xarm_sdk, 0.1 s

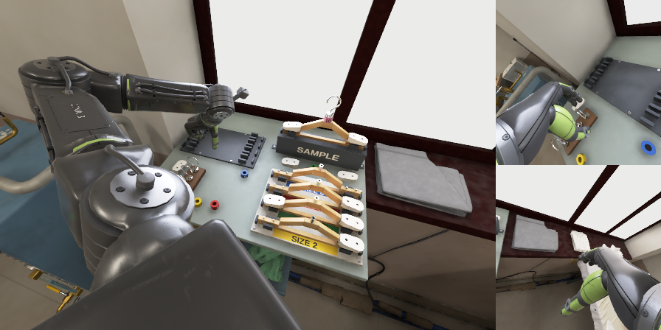R 579 -113 399, 0 0 -100, 100 0 0, 96, tips 15 -12 123, 21 106 124, 4 106 125, -13 107 122, -28 104 102. L 280 585 157, 1 0 -100, 21 -98 0, 51, tips 15 -13 125, 24 -80 126, 7 -80 125, -10 -40 66, -22 -39 60. Base. Head 54 48. Camera 69 66 638, 39 54 -74, 81 -59 0
right.set_servo_cartesian([578.7, -113.2, 399.0, -179.9, 0.1, 90.0])
right.set_gripper_position(850)
right.move_thumb(14.9, -12.0, 123.1)
right.move_index(21.1, 105.6, 124.2)
right.move_middle(3.9, 106.3, 125.3)
right.move_ring(-12.5, 106.7, 121.6)
right.move_little(-28.2, 104.4, 102.2)
left.set_servo_cartesian([279.8, 585.2, 156.9, -179.9, -0.5, 12.1])
left.set_gripper_position(456)
left.move_thumb(14.6, -13.4, 124.7)
left.move_index(23.6, -80.0, 125.9)
left.move_middle(6.6, -79.7, 125.5)
left.move_ring(-9.9, -40.4, 66.1)
left.move_little(-21.5, -38.7, 59.8)
base.move(0.0, 0.0, 0.0)
head.move(54.1, 47.8)

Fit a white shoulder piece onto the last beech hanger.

right.set_servo_cartesian([578.7, -113.2, 399.0, -179.8, 0.1, 90.0])
left.set_servo_cartesian([235.3, 633.0, 147.1, -179.8, -0.4, 23.7])
left.set_gripper_position(454)
left.move_thumb(14.7, -13.5, 124.7)
left.move_index(24.0, -80.6, 126.1)
left.move_middle(6.6, -80.2, 125.6)
left.move_ring(-9.9, -40.5, 65.4)
left.move_little(-21.1, -39.2, 59.4)
base.move(0.2, 0.0, 0.0)
